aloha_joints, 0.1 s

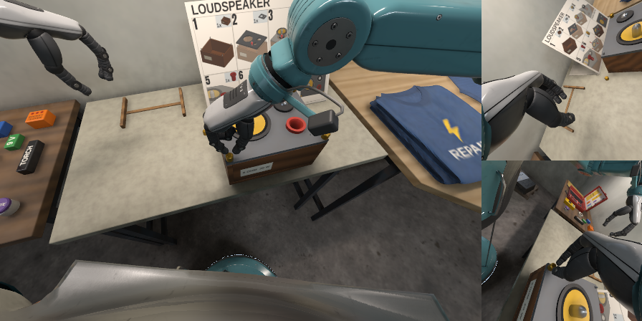R joints 113 25 -87 117 100 -56 -2, 388 40 148, 0 0 -100, -8 100 0, 0, tips 15 37 125, 16 59 125, 6 44 74. L joints 100 79 -59 122 89 -79 24, 485 319 214, 0 0 -100, -94 34 0, 35, tips 15 -22 125, 21 -72 125, 4 -72 125. Torso joints 170. Base. Camera 198 5 426, 51 4 -86, 8 -100 0
[1.752, 1.381, -1.026, 2.131, 1.555, -1.377, 0.419, 0.36, 0.015, -0.022, 0.125, 0.021, -0.072, 0.125, 0.004, -0.072, 0.125, 1.968, 0.433, -1.512, 2.045, 1.754, -0.976, -0.039, 0.00, 0.015, 0.037, 0.125, 0.016, 0.059, 0.125, 0.006, 0.044, 0.074, 0.170, 0.000, 0.000, 0.000]

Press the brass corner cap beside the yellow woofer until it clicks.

[1.752, 1.381, -1.026, 2.131, 1.555, -1.377, 0.419, 0.37, 0.015, -0.021, 0.125, 0.021, -0.072, 0.125, 0.004, -0.072, 0.125, 1.968, 0.433, -1.512, 2.045, 1.753, -0.976, -0.039, 0.00, 0.015, 0.042, 0.125, 0.017, 0.055, 0.125, 0.006, 0.044, 0.074, 0.170, 0.000, 0.000, 0.000]
